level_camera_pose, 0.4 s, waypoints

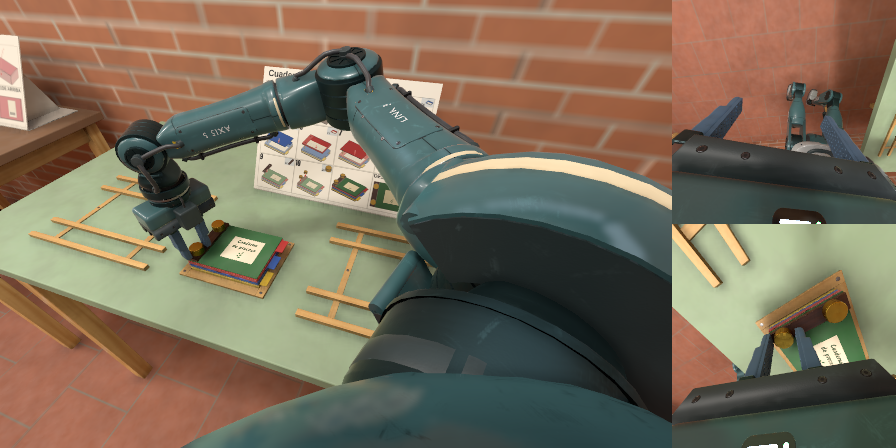R -270 410 378, 0 100 0, 59 0 81, 32. L -390 143 -149, 0 100 0, 59 0 81, 110. Base. Head -54 43. Camera 465, 0 68 73, 100 0 0
R433603345500600500559500581032 L403536213500600500559500581110 B500500500 E500500

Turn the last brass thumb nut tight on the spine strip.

R433603345500600500506500600017
